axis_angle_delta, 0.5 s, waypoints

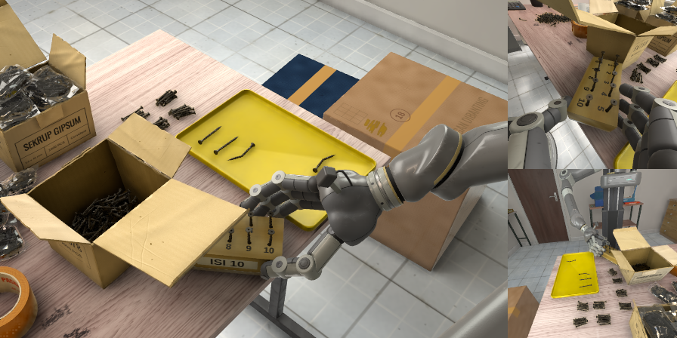R 495 -67 791, 43 72 -55, 88 -47 7, 77, tips 0 -46 177, 30 55 178, 0 55 178, -30 49 178. Camera 107 292 1487, 54 -44 -72, -61 -80 4

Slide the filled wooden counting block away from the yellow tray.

position: 0.6 1.1 0.0; rotation: 0.28 -0.12 0.95 10.6; gripper: 6.2; thumb: 0.0 1.9 -0.3; index: 0.0 0.0 0.0; middle: 0.0 -1.8 -0.1; ring: 0.0 -1.5 -0.1
